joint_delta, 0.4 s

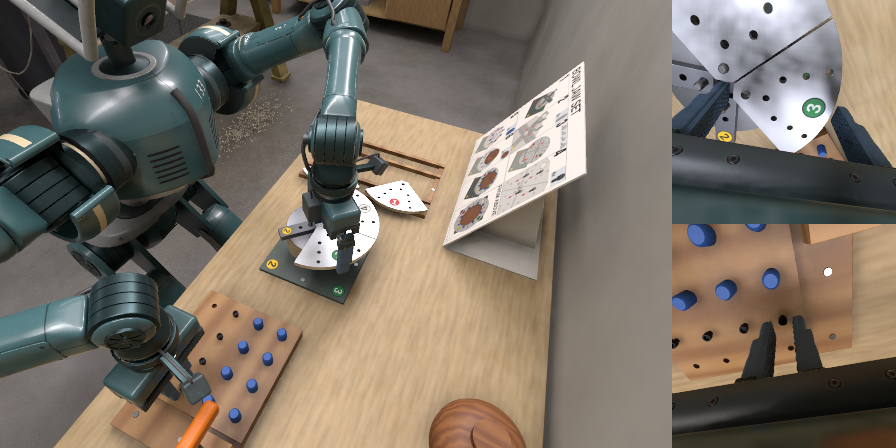R joints 130 81 -121 127 -80 93 -135, 334 -337 56, -1 0 -100, 0 -100 0, 19. L joints 121 3 -109 82 -57 80 -65, 438 -45 112, 0 0 -100, 71 -71 0, 106. Torso joints 255. Base. Camera 592 -429 617, -24 62 -75, 91 41 5

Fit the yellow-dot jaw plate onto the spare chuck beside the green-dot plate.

L511505513495507520482500 B500500500
